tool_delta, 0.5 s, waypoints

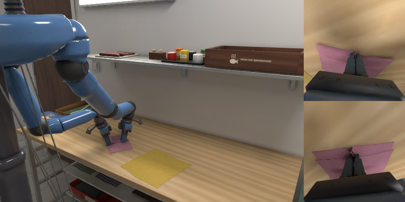R -196 707 1415, -23 97 -10, 42 1 -91, 9. L -282 707 1379, 23 97 10, -41 0 91, 7. Base. Camera 724, -1 30 95, 100 2 0

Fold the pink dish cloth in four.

R500500501500500501495 L501501501500501500499 B500500500
